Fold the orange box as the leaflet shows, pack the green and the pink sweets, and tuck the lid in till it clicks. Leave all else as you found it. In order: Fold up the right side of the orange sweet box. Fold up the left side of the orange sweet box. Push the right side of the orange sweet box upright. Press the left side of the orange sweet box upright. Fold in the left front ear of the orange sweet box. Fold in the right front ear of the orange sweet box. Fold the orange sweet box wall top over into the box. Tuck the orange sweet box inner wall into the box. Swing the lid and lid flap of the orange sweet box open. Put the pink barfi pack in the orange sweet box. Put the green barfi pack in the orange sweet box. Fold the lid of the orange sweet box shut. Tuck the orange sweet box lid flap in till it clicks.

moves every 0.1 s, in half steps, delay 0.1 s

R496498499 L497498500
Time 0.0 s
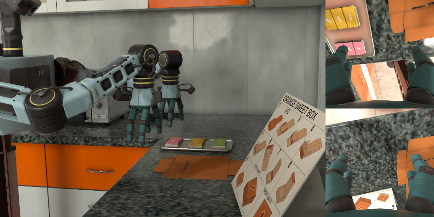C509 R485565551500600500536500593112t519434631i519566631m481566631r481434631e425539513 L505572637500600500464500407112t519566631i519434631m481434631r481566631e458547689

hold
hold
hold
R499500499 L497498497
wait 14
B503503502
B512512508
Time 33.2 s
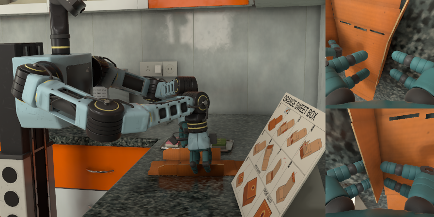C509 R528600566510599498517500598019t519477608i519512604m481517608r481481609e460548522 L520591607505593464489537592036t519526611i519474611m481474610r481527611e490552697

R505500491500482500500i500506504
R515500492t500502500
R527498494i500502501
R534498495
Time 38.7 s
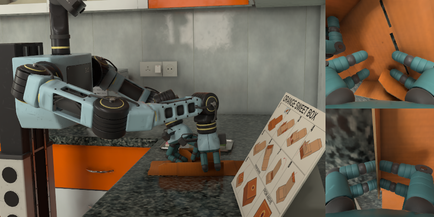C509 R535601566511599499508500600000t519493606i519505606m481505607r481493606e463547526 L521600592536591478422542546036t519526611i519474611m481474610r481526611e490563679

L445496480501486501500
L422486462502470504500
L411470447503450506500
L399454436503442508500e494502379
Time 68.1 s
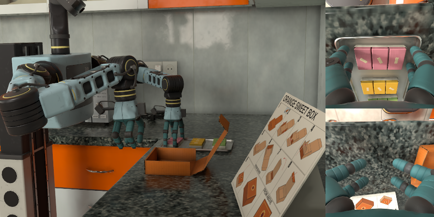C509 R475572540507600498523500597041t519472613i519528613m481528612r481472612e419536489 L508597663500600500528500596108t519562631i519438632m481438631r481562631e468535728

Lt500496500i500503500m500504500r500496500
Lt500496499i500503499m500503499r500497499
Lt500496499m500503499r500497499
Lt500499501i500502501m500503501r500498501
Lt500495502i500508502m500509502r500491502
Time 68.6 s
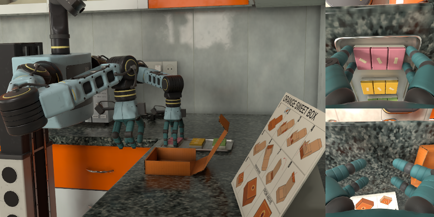C509 R475572540507600498523500597041t519472613i519528613m481528612r481472612e419536489 L508597663500600500528500596096t519555631i519443631m481444631r481556631e468535728

Lt500490502i500515503m500516503r500485503
Lt500489501i500516502m500516502r500484502
L499484499
L499460499m500516502
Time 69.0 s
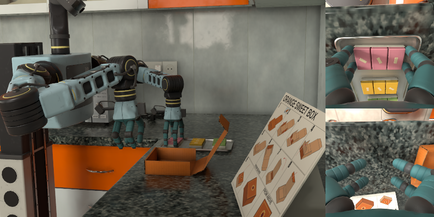C509 R475572540507600498523500597041t519472613i519528613m481528612r481472612e419536489 L508597663500600500528500596093t519554631i519445632m481445632r481555632e468535728

L500434500
L497418500
L497426500
L497450500
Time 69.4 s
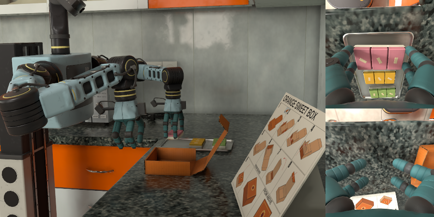C509 R475572540507600498523500597041t519472613i519528613m481528612r481472612e419536489 L508587663501600500528500596093t519554631i519445632m481445632r481554632e468533729

hold
hold
hold
hold
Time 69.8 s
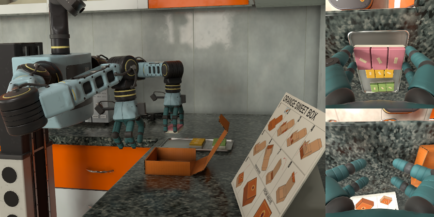C509 R475572540507600498523500597041t519472613i519528613m481528612r481472612e419536489 L508583663500600500528500596093t519554631i519445632m481445632r481554632e468532729

L503498452500498500500e544508469
L506498403500496500500e579516442
L510498361500496500500
L510496345500496500500
L510496342500496500500
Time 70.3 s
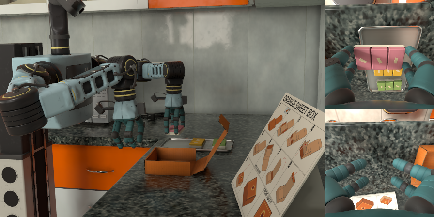C509 R475572540507600498523500597041t519472613i519528613m481528612r481472612e419536489 L509583653500600500526500596093t519554631i519445632m481445632r481555632e477534722

L509494341499494499500
L509496341
L509496341499496499500
L509496341499496499500
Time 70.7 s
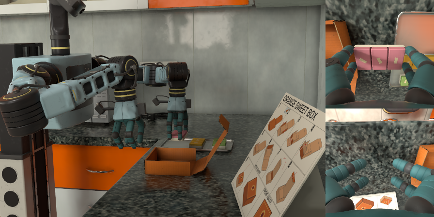C509 R475572540507600498523500597041t519472613i519528613m481528612r481472612e419536489 L511582628500600501524499597093t519554631i519445632m481445632r481554632e493537701

L510496339499494499500e537496348
L510496339497494497500e524490344
L509496349497494497500e511488354
L506498389497494497500e502492394
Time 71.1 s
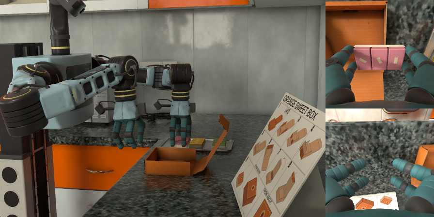C509 R475572540507600498524500597041t519472613i519528613m481528612r481472612e419536489 L513582603499600501521499598093t519554631i519445632m481445632r481554632e500537677

hold
hold
hold
hold
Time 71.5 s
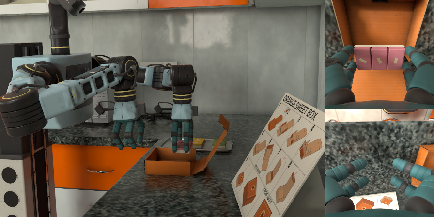C509 R475572540507600498524500597041t519472613i519528613m481528612r481472612e419536489 L514582589500600501518499598093t519554631i519445632m481445632r481554632e500536663

L499498501
L499502501
L499524501
L500548503499502499500
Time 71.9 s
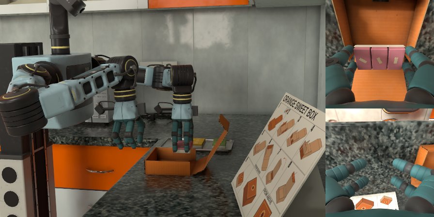C509 R475572540507600498523500597041t519472613i519528613m481528612r481472612e419536489 L514582589500600500518500598093t519554631i519445632m481445632r481554632e500536663

L502564504
L500566503
L500558503
L497548503500500500500
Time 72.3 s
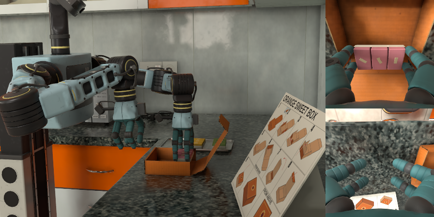C509 R475572540507600498523500597041t519472613i519528613m481528612r481472612e419536489 L514590589500600500519500598093t519554631i519445632m481445632r481554632e499540664

L497530503
L497516503
hold
hold
